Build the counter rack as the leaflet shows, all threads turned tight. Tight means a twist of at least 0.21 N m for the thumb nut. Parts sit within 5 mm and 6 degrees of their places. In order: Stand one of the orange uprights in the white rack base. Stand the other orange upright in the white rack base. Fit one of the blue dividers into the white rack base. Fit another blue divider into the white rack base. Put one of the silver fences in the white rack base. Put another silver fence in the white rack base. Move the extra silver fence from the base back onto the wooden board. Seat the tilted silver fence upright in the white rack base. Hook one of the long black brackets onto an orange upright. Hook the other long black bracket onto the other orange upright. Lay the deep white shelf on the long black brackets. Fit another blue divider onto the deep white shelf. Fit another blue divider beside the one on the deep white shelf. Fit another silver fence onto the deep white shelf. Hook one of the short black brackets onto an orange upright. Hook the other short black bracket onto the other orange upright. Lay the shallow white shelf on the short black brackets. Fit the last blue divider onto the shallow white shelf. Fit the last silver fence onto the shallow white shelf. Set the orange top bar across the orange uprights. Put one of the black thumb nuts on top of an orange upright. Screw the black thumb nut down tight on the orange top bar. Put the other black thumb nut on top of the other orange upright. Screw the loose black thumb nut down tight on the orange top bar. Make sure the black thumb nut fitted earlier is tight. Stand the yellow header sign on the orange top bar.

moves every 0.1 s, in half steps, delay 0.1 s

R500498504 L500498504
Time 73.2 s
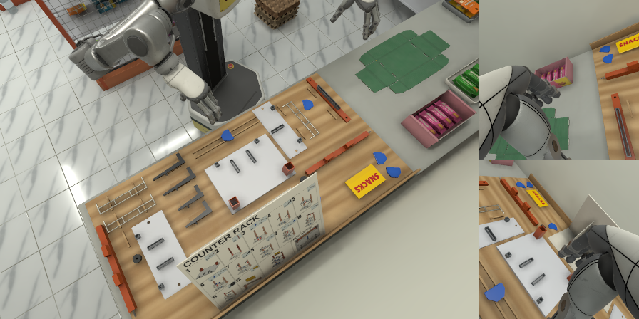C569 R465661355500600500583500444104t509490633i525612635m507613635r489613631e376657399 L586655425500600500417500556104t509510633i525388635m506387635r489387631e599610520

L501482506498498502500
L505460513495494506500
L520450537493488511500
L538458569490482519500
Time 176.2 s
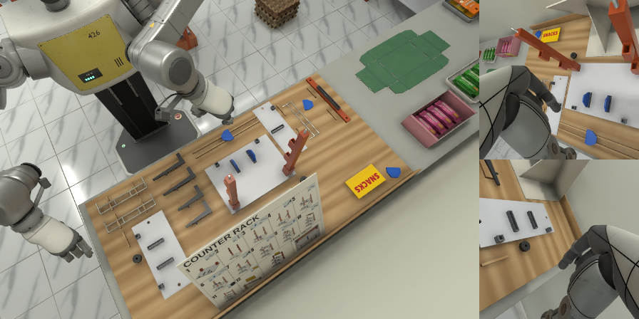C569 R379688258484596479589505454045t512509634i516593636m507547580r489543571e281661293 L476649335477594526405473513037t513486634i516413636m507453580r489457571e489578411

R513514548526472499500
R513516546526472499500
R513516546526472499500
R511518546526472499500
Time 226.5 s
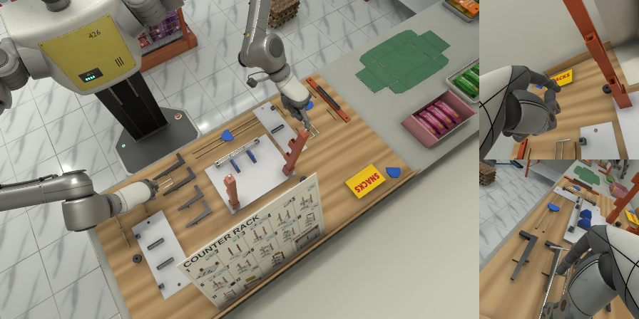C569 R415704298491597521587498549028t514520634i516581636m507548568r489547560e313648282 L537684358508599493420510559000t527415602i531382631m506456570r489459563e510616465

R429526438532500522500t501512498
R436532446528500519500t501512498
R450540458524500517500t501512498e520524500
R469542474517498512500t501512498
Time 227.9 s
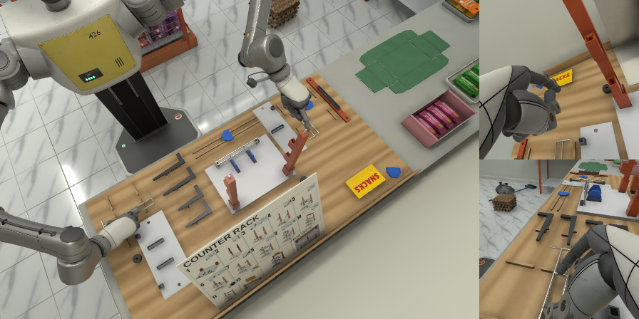C569 R398717284474585546587500549028t514520634i516581636m507548568r489547560e313658283 L537683358508599493420510559000t527415602i531382631m506456570r489459563e510616465

R498508502t501512498
R498508502t501512498
R498510502t501512498
R498510500t501512498
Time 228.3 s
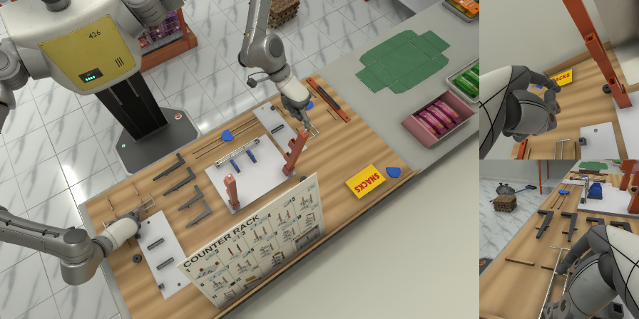C569 R398719285474585547587499549028t514520634i516581636m507548568r489547560e314659283 L537684358508599493420510559000t527415602i531382631m506456570r489459563e510616465

R498510500t501512498
Rt501512498
Rt501512498
Rt501511498
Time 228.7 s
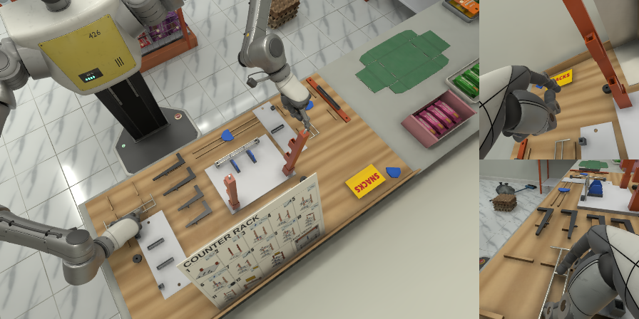C569 R398721284474585547587500549028t514521634i516581636m507548568r489547560e314660284 L537683358508599493420511559000t527415602i531382631m506456570r489459563e510616465

Rt501511498
Rt500511498
Rt500505499i501494499m500499503r500498503
Rt499495500i500505500m500498508r500497507
Rt498489500i500511500m500500509r500497510
Rt498487500i500513500m500500507r500498507
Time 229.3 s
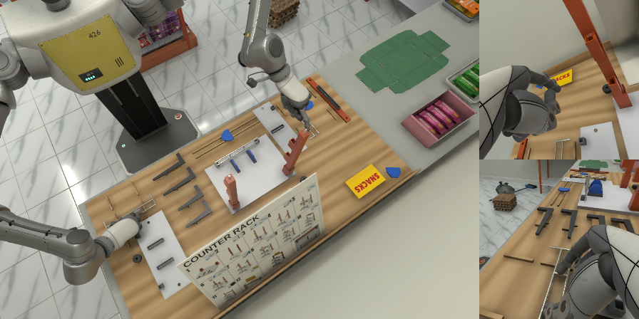C569 R398721284474585547587500549029t514520634i516583635m507547573r489544565e314660284 L537684358508599493420510559000t527415602i531382631m506456570r489459563e510616465

Rt498487500i500508500m500500505r500499505
Rt499491500i500502500r500500502
Rt500498500
Rt500500499
hold
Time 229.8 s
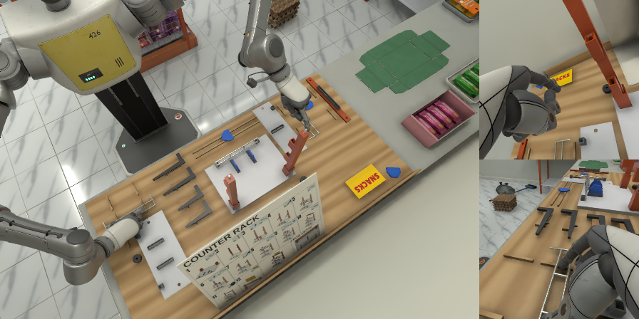C569 R398721284474585547587500549046t512507634i516593636m507547580r489543571e314661284 L537684358508599493420510559000t527415602i531382631m506456570r489459563e510616465

Rt500501500
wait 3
R500496502
R501478506496500498500
R507458511493500495500
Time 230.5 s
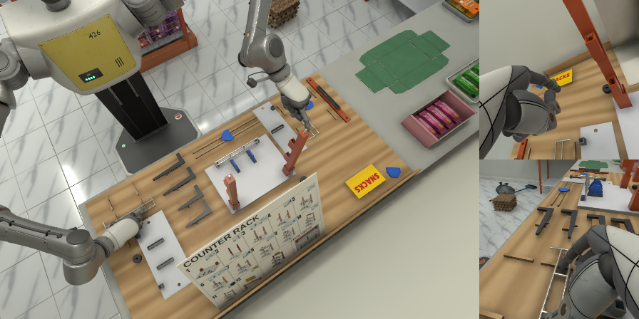C569 R398721284474585547587499549045t512508634i516593636m507547580r489543571e314660284 L537683358508599493420510559000t527415602i531382631m506456570r489459563e510616465

R523452527483500490500e486468496
R541460543476502485500e488468497
R556472555472502481500e496478498
R562480559470502480500e502486498
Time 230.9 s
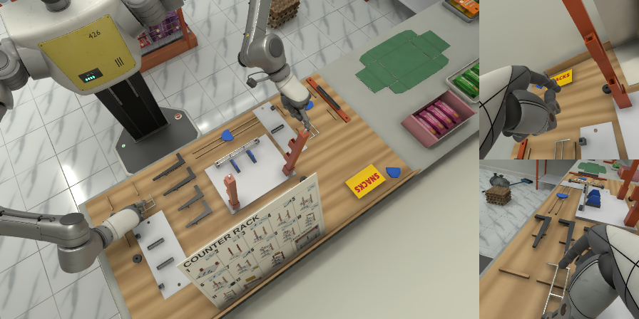C569 R403713289480591537587500549045t512508634i516593636m507547580r489543571e311654283 L537683358508599493420510559000t527415602i531382631m506456570r489459563e510616465

R565486564466500478500e512488497
R565488564466500478500e523488497
R565490564468502478500
R565494566468502478500
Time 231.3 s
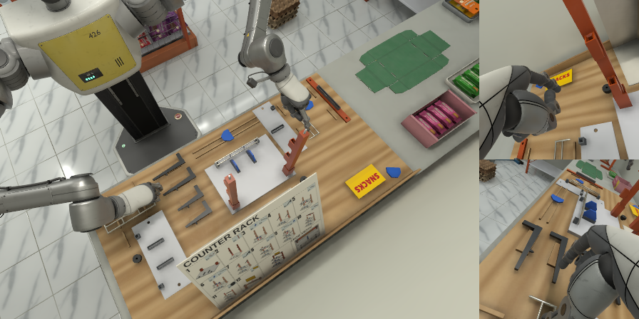C569 R418710301493599514587499549045t512508634i516593636m507547580r489543571e313651282 L537684358508599493420510559000t527415602i531382631m506456570r489459563e510616465

R565496566466500478500
R565496566466500478500
R567496566466502478500
R567498566466502478500
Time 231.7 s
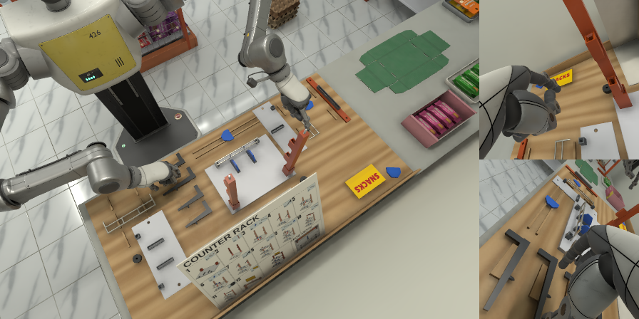C569 R432709313508599490587498549045t512508634i516593636m507547580r489543571e323653282 L537684358508599493420510559000t527415602i531382631m506456570r489459563e510616465

R565498564466500478500
R565498564467500476500
R567498564466502478500
R567500564466502478500
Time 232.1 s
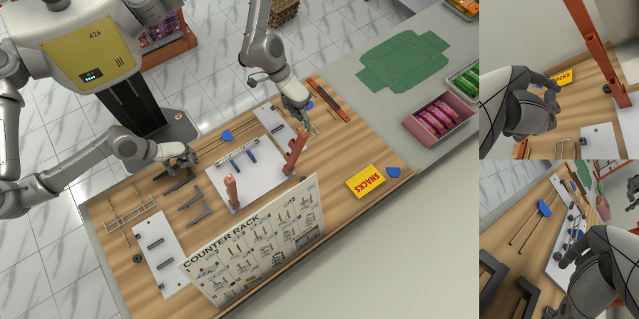C569 R448708326522592467587497549045t512508634i516593636m507547580r489543571e338665286 L537684358508599493420510559000t527415602i531382631m506456570r489459563e510616465

R567500562466502478500
R565502562466502478500
R568504560466502478500
R568506558466500480500
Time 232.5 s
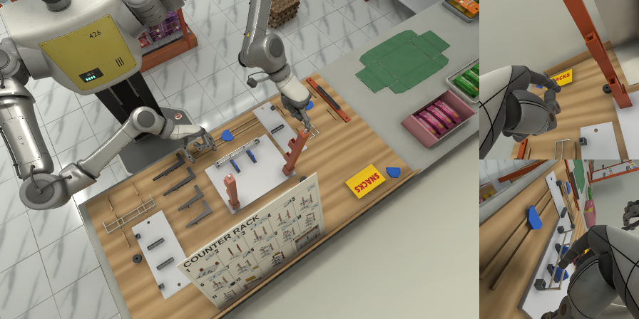C569 R461708336533579449587495549045t512508634i516593636m507547580r489543571e358677295 L537684358508599493420510559000t527415602i531382631m506456570r489459563e510616465

R568508554466500480500
R567512550468500480500e571522562
R558520535472502483500e554518553
R548526518478500485500
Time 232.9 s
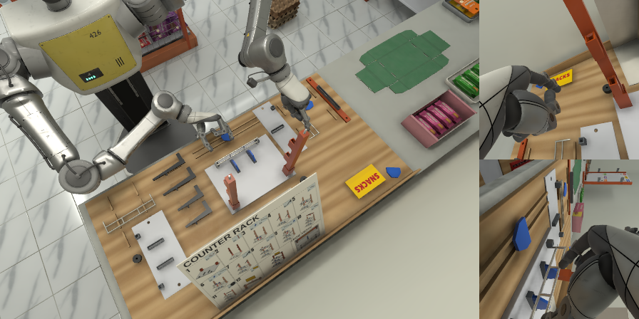C569 R478709349543557430587495550045t512508634i516593636m507547580r489543571e374683308 L537684358508599493420510559000t527415602i531382631m506456570r489459563e510616465

R530528497487500490500
R515524488494500495500
R505514489
hold
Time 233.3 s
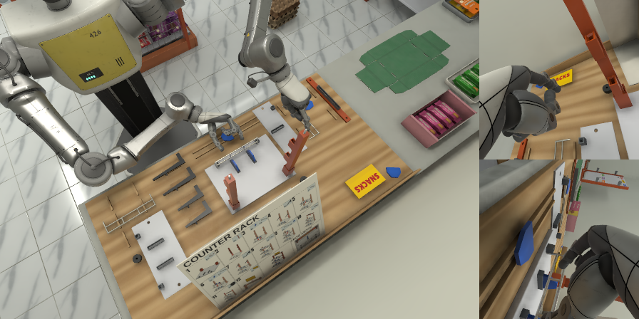C569 R486714349547546424587494550045t512508634i516593636m507547580r489543571e379686314 L537684358508599493420510559000t527415602i531382631m506456570r489459563e510616465

hold
hold
R504500486
R511502475
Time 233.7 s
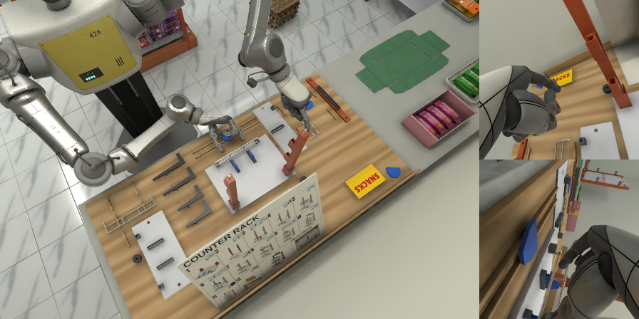C569 R486715349547546425586494550045t512508634i516593636m507547580r489543571e378687314 L537684358508599493420510559000t527415602i531382631m506456570r489459563e510616465

R513500475
R510500481
hold
hold
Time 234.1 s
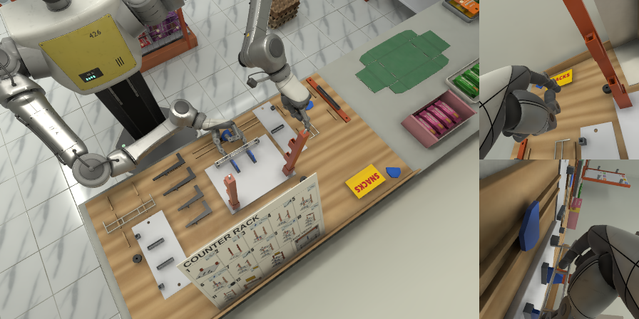C569 R489715344547546424587494550045t512508634i516593636m507547580r489543571e378686313 L537684358508599493420510559000t527415602i531382631m506456570r489459563e510616465

hold
R498498500t500502500i500497500
Rt501504500i500496500
Ri500496500
Rt501503500i500496500
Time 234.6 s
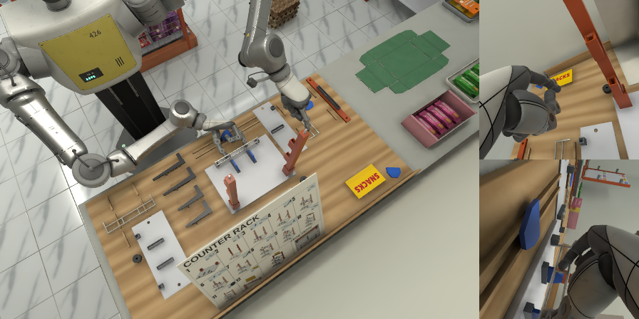C569 R489715344547546425586494550043t512510634i516591636m507547580r489543571e378686313 L537684358508599493420510559000t527415602i531382631m506456570r489459563e510616465

Rt501503500i500495500
Ri500501500
Rt500503500i500502500
Rt500502500
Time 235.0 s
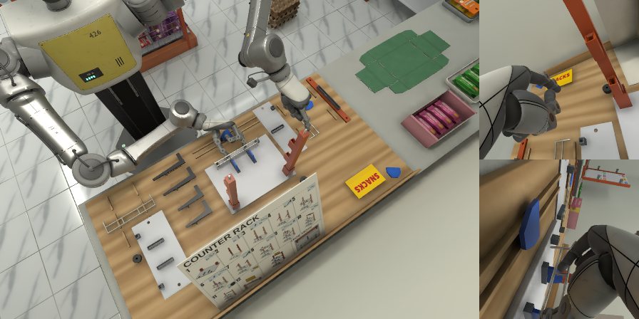C569 R489715344547546425586494550037t513514634i516588636m507547580r489543571e378686313 L537684358508599493420510559000t527415602i531382631m506456570r489459563e510616465

hold
Rt500502500
Rt500503500
hold
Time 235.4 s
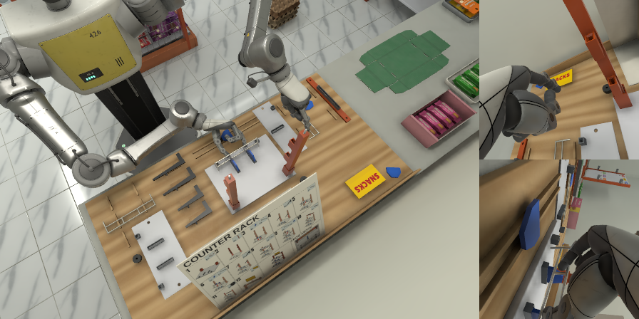C569 R489715344547546425586494550037t513515634i516589636m507547580r489543571e378686313 L537684358508599493420510559000t527415602i531382631m506456570r489459563e510616465

hold
Rt500502500
hold
hold
Rt500502500
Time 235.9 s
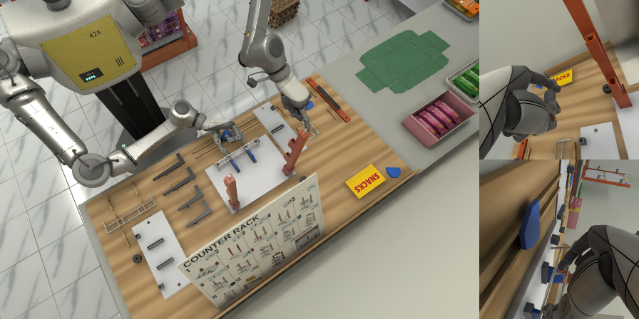C569 R489715344547546425586494550033t513519634i516590636m507547580r489543571e378686313 L537684358508599493420510559000t527415602i531382631m506456570r489459563e510616465

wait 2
Rt500502500
hold
Rt500502500
Rt500502500
Rt500502500
Rt500502500
Rt500503500
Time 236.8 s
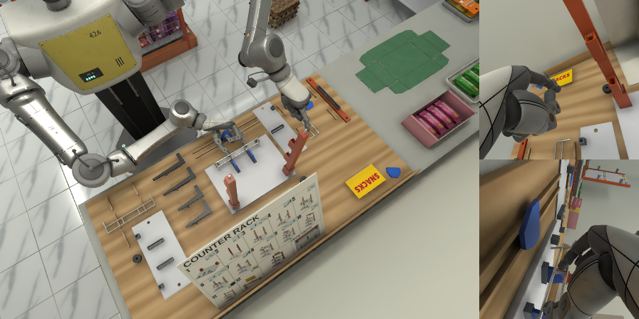C569 R489715344547546425586494550030t514522634i516590636m507547580r489543571e378686313 L537684358508599493420510559000t527415602i531382631m506456570r489459563e510616465

hold
Rt500498500
Rt500502499i500495499r500500499
Rt500507498i500490499m500500497r500500497
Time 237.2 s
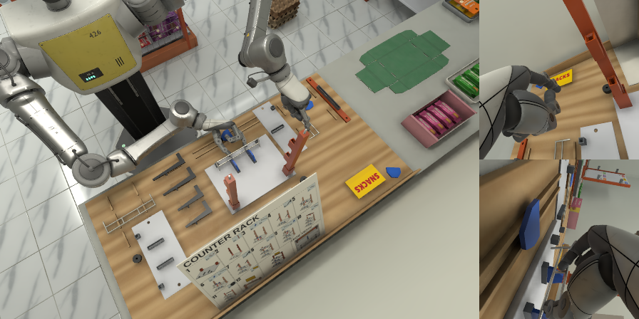C569 R489715344547546425586494550029t514523634i516590636m507547580r489543571e378686313 L537684358508599493420510559000t527415602i531382631m506456570r489459563e510616465

Rt501511498i501488499m500500496r500500497
Rt501509499r500500497
Rt500509499m500500497r500500497
Rt500509498m500500497r500500497
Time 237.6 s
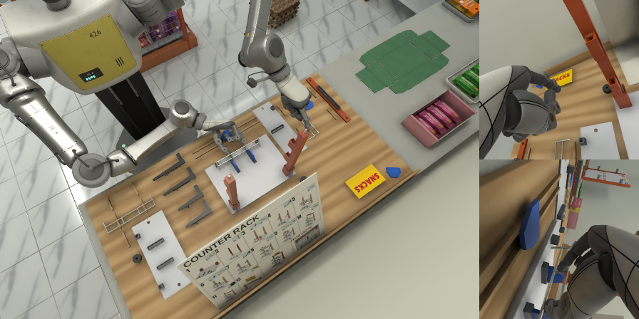C569 R489715344547546425586494550026t514524634i517586635m507547576r489543568e378686313 L537684358508599493420510559000t527415602i531382631m506456570r489459563e510616465

Rt500509498m500500497r500500497
Rt500509498m500500497r500501497
Rt500509498m500500497r500501497
R498492502t500509498m500500497r500501497
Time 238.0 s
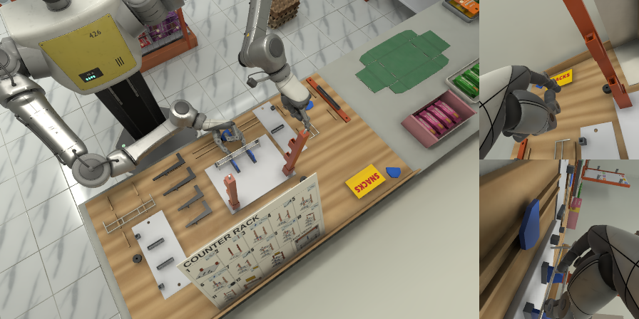C569 R489715344547546425586494550026t514525634i517586635m507547573r489544564e378686313 L537684358508599493420510559000t527415602i531382631m506456570r489459563e510616465

R498482502502500502500t500509498m500500497
R496474502507500505500t500509498m500501498r500501498e507476491
R496472502515500510500t500509498m500501498
R496474504519500512500t500509498m500501499r500502499
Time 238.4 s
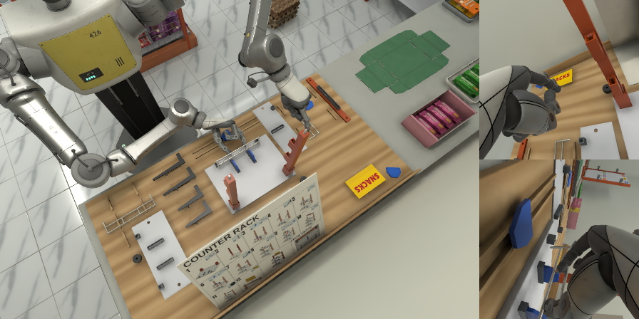C569 R489713344546549426587494550026t514525634i517586635m507547569r489545561e378684312 L537684358508599493420510559000t527415602i531382631m506456570r489459563e510616465

R493476505519500510500t500509498m500501499
R493484505513500508500t500509498
Rt500509498
Rt500509498
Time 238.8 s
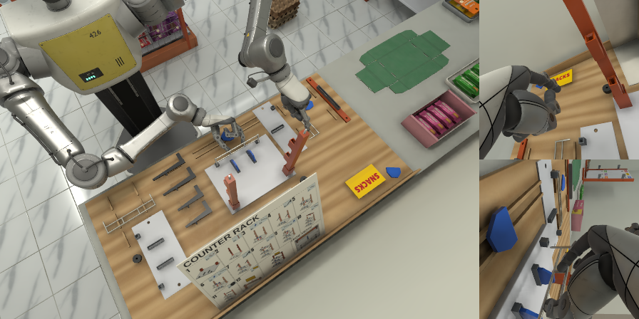C569 R488709345542560432587495549026t514525634i517586635m507548568r489547560e379679310 L537684358508599493420510559000t527415602i531382631m506456570r489459563e510616465

Rt500509498
Rt500509498
R498496502506500503500t500509498
R500494502513500506500t500509498
R500492500517500508500t500509498
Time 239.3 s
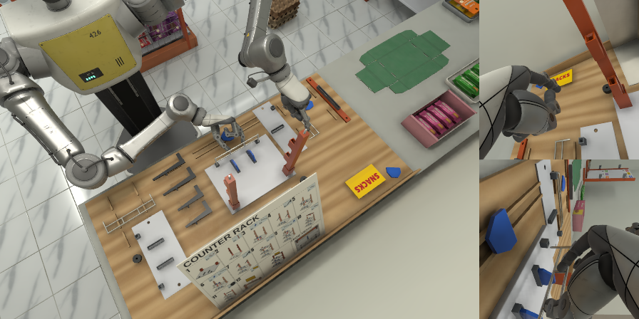C569 R488709345542562433587495549026t514525634i517586635m507549568r489547560e379679310 L537684358508599493420510559000t527415602i531382631m506456570r489459563e510616465

R500492500519500510500t500509498
R500492502517498508500t500509498
Rt500509498
Rt500509498
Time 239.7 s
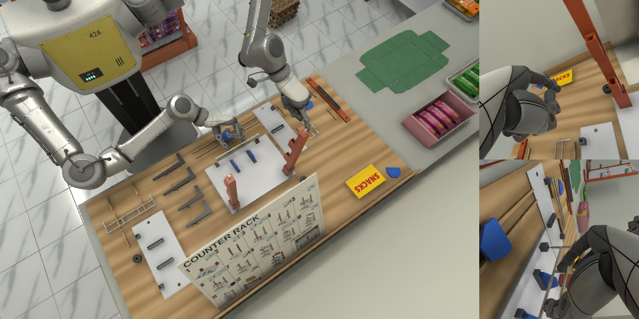C569 R489709346537572442587494549026t514525634i517586635m507549568r489547560e379677308 L537684358508599493420510559000t527415602i531382631m506456570r489459563e510616465

Rt500509498
Rt500509498
R496494502498500500500t500509498
R494490501496500500500t500509498
R492488499496500500500t500509498
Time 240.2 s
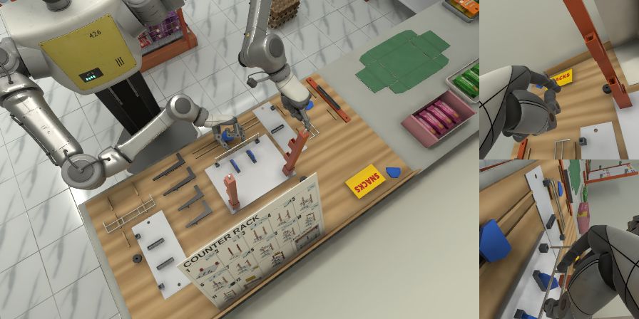C569 R489708346537573443587494549026t514525634i517586635m507549568r489547560e379676308 L537684358508599493420510559000t527415602i531382631m506456570r489459563e510616465

R494492499t500509498
Rt500509498
Rt500509498
Rt500509498
R498500502t500509498
R498504502502500500500t500509498
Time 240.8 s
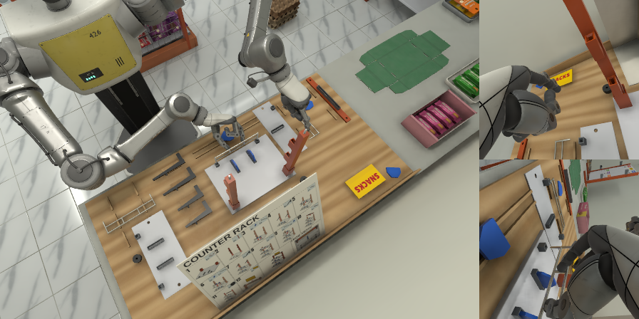C569 R488707346537573442587495549026t514525634i517586635m507549568r489547560e379675308 L537684358508599493420510559000t527415602i531382631m506456570r489459563e510616465

R500508500504500500500t500509498
R500506500t500509498
Rt500509498
R496502502t500509498
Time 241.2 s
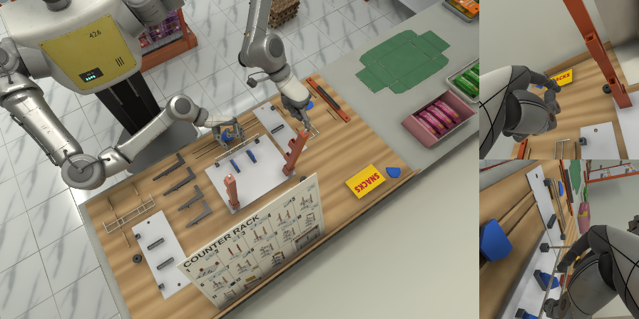C569 R488708346537574443587494549026t514525634i517586635m507549568r489547560e379676308 L537684358508599493420510559000t527415602i531382631m506456570r489459563e510616465

R496506502t500509498
R498508500t500509498
R498510500t500509498
R498510502t500509498
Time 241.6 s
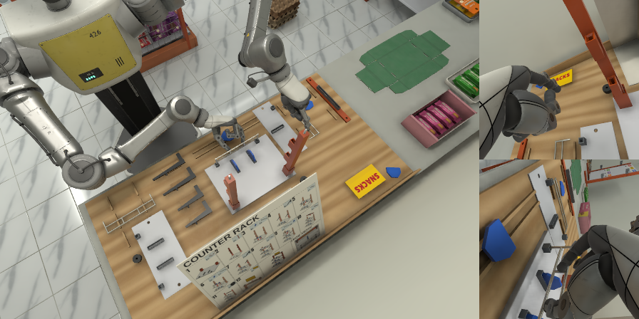C569 R488710346537574443587494549026t514525634i517586635m507549568r489547560e378678309 L537684358508599493420510559000t527415602i531382631m506456570r489459563e510616465

R498508502t500509498
R498508502500500500500t500509498
R498508502t500509498
R498506502t500509498
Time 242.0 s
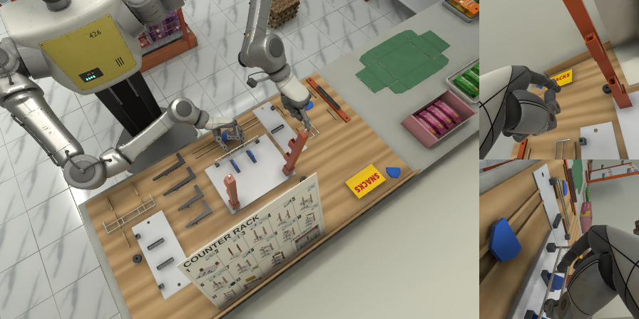C569 R488713346537574443587495549027t514524634i517586635m507549568r489547560e378679309 L537684358508599493420510559000t527415602i531382631m506456570r489459563e510616465

Rt500509498
Rt500509498
Rt500509498
Rt500509498
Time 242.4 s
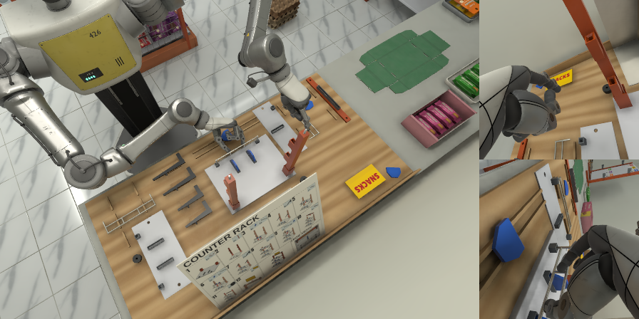C569 R488713346537574443587494549027t514524634i517585635m507549568r489547560e378680309 L537683358508599493420511559000t527415602i531382631m506456570r489459563e510616465

Rt500505499i500495500m500500502r500499501
Rt499495500i500502500m500499506r500498505
Rt497485500i499509500m500500508r500496508
Rt497482500i500511500r500497508
Rt498487500m500500506r500499506
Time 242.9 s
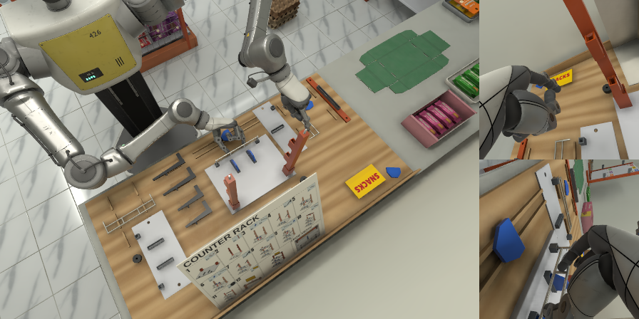C569 R488714346537574443587495549038t513515634i516590635m507548574r489543567e378680309 L537684358508599493420510559000t527415602i531382631m506456570r489459563e510616465

Ri500503500m500499505
hold
hold
hold
